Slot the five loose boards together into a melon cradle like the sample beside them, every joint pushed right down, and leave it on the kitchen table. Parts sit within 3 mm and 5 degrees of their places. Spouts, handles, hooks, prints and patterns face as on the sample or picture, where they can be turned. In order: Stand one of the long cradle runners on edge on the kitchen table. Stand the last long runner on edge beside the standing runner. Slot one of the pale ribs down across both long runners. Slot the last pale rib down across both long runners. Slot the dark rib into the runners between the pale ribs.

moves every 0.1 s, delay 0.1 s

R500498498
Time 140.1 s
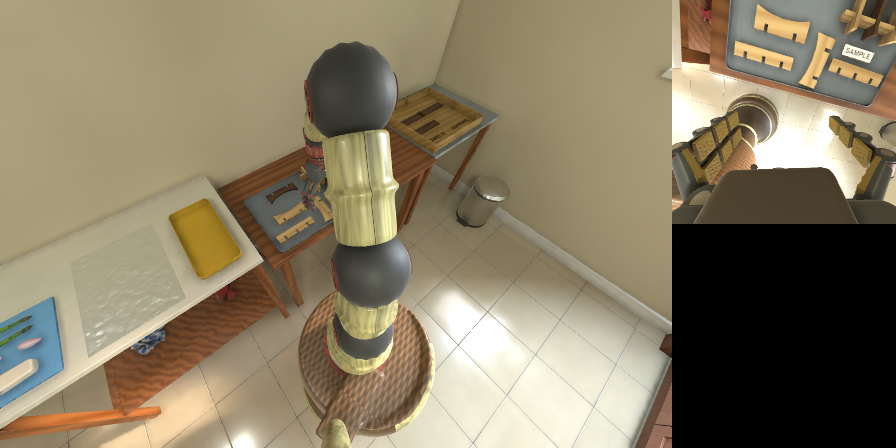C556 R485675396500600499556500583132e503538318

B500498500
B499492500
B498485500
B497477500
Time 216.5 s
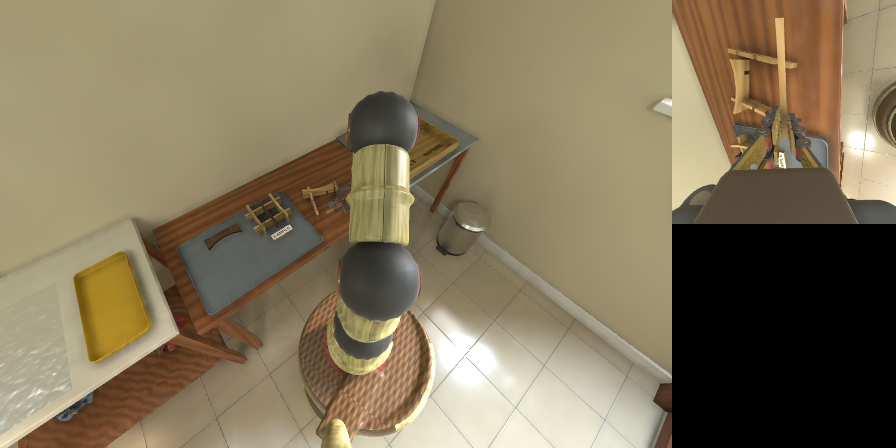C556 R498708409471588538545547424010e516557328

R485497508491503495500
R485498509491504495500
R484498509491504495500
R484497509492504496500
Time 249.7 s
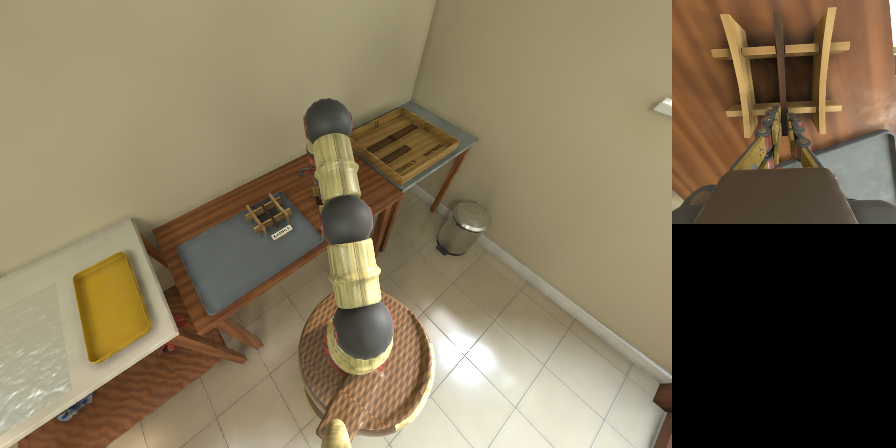C556 R480727441501600499530499405009e494582368

R501505497500500500500
hold
hold
R500502498
R500500499500500500514
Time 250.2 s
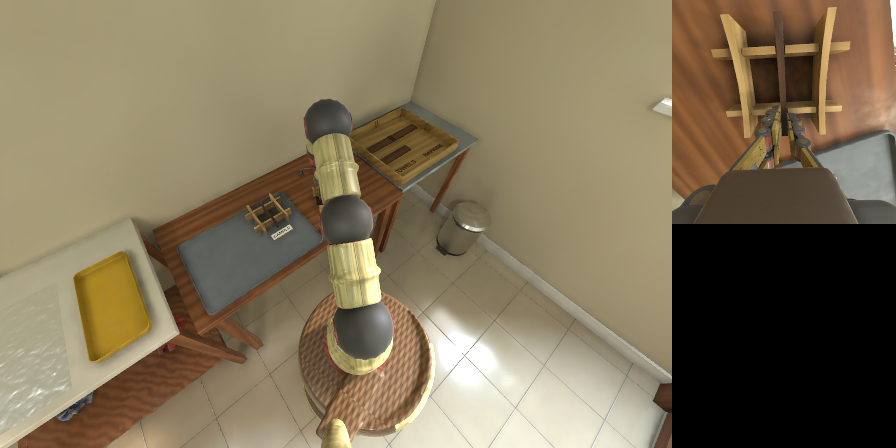C556 R480727442500600499530499405009e494582369

hold
hold
hold
hold
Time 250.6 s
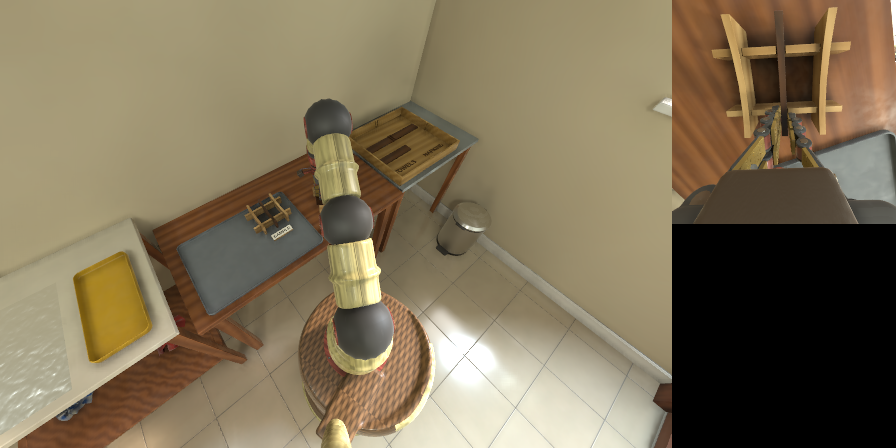C556 R480727442500600499530499405013e494582369

hold
R500498497
R500492497
R500484497
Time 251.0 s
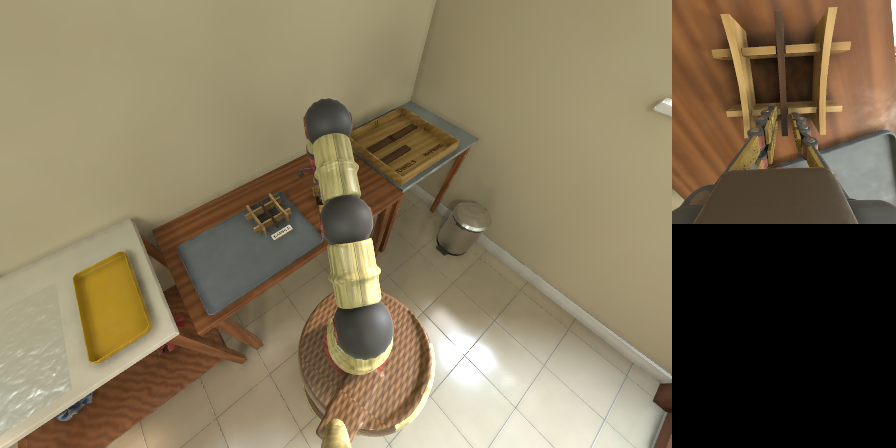C556 R480726441500600499530499405023e494582368

R501472495
R502464490500500500540
R504457482500500500540
R506456473499500500540
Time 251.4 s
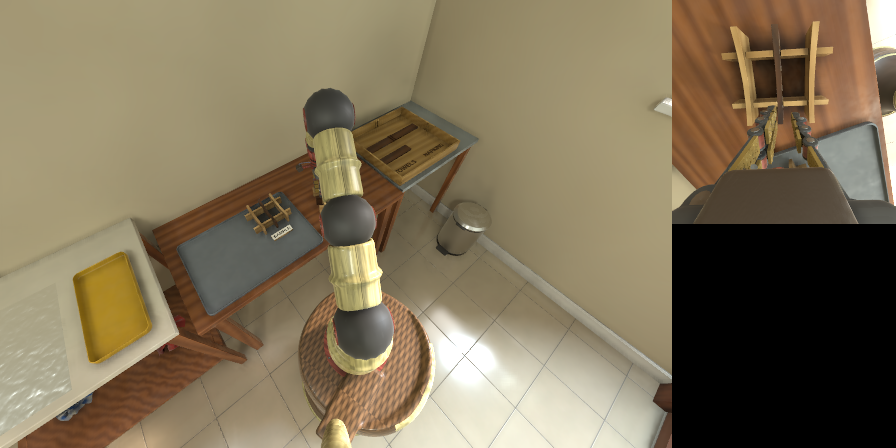C556 R481712437500600500531500405023e496570360

R507458464499500500540
R508462459499500500540
R508466460499500500540
R507472466499501500540
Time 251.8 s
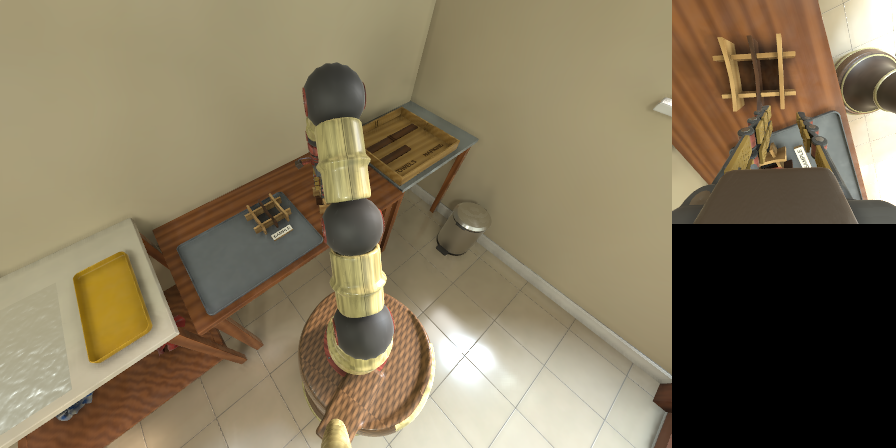C556 R483697424500600500531500405045e498557350

R505480475499501500540
R503488484499500500540
R501494492499500500540
R500497497499500500540
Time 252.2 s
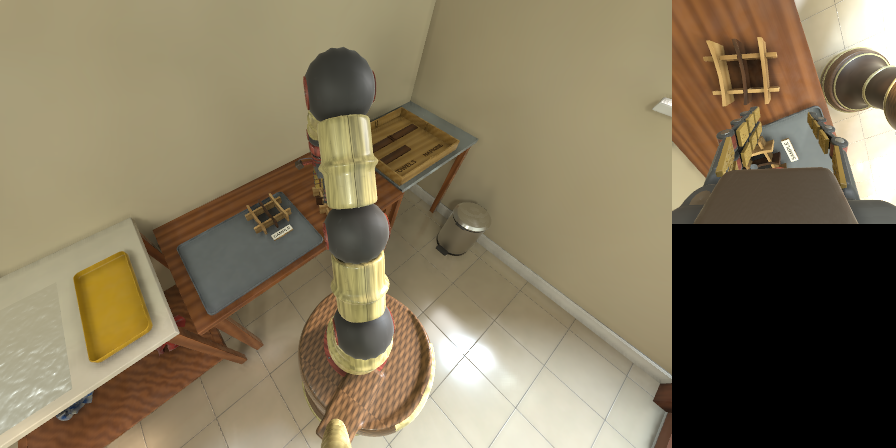C556 R485690415500600500530500405081e500548340

R500498498499500500540
R501498498500500500538
hold
hold
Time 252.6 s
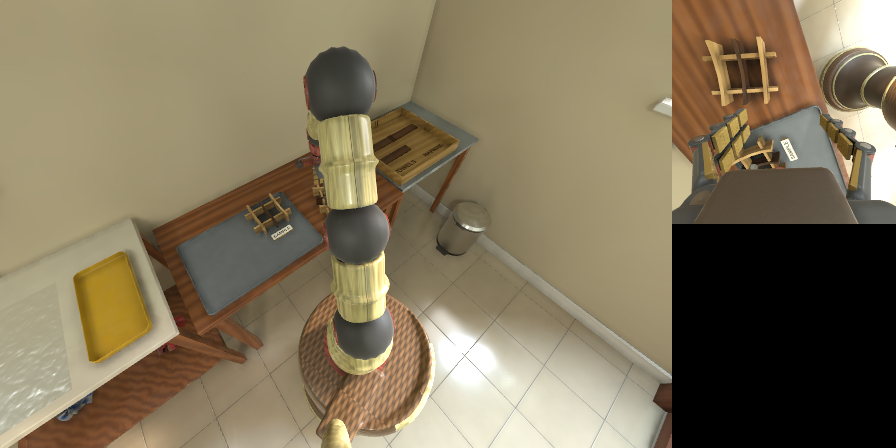C556 R485689414500600499530499405120e500547339

R500499499
hold
hold
hold
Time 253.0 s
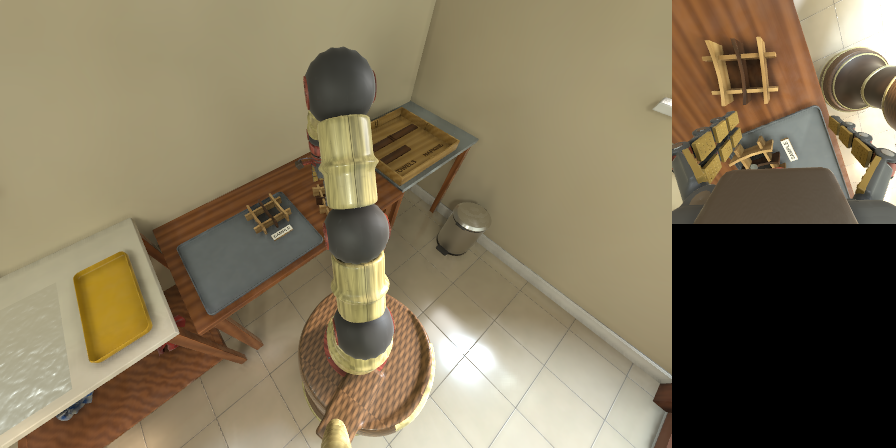C556 R485690415500600499530499405132e500547339

hold
hold
R500499499
hold
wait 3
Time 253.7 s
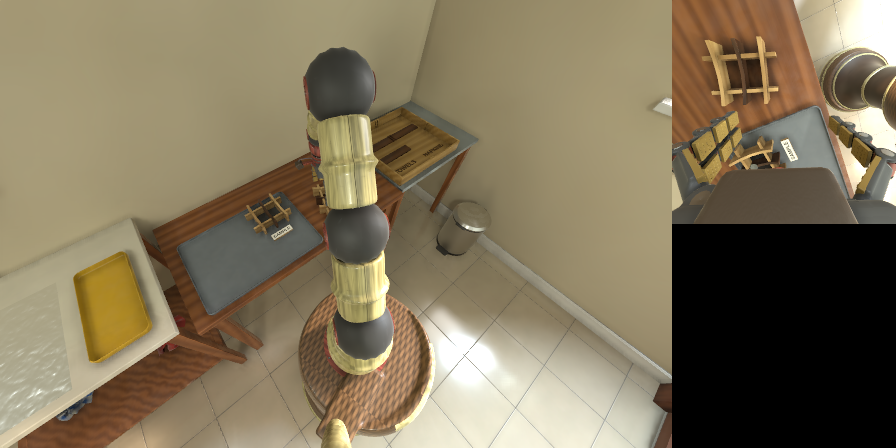C556 R485690415500600499530499405132e500548339

hold
hold
hold
hold
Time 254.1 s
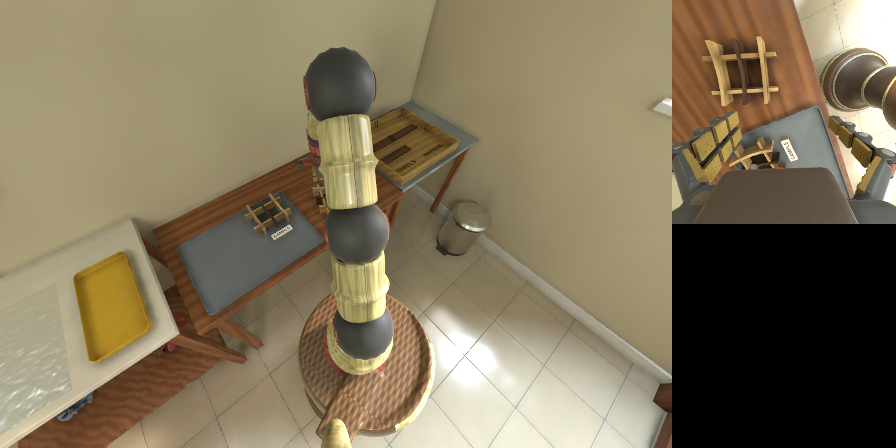C556 R485690415500600499530499405132e500548339

hold
hold
hold
hold
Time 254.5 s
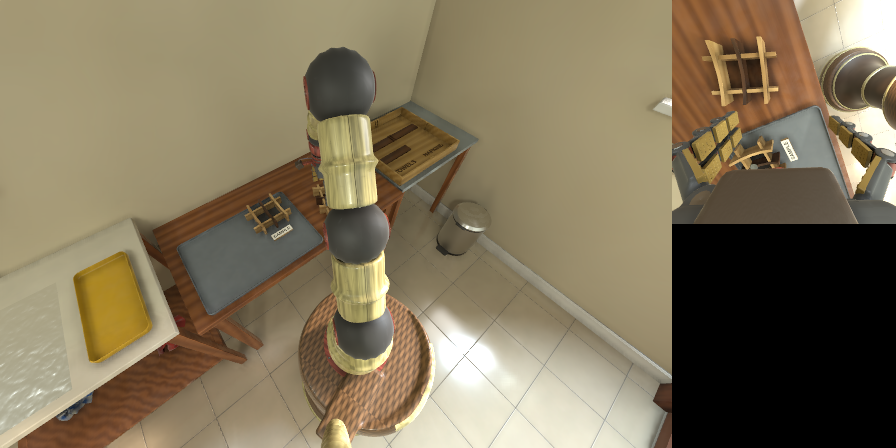C556 R485690415500600499530499405132e500548339

done
